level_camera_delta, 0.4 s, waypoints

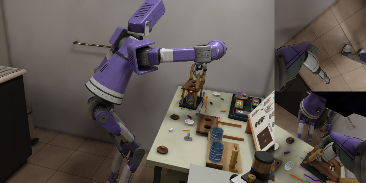R 439 500 1610, 0 100 -1, -95 1 32, 18, tips 14 31 124, 24 64 125, 6 63 125, -10 41 59. L -199 1027 1923, -25 59 -76, -7 -80 -60, 96, tips 15 12 123, 21 -106 124, 4 -106 125, -13 -107 122. Base. Camera 1512, 2 37 93, 100 -5 0

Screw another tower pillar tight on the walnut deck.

R500500500501600500486t502512497i499496499m500494498r500502497 B500500500
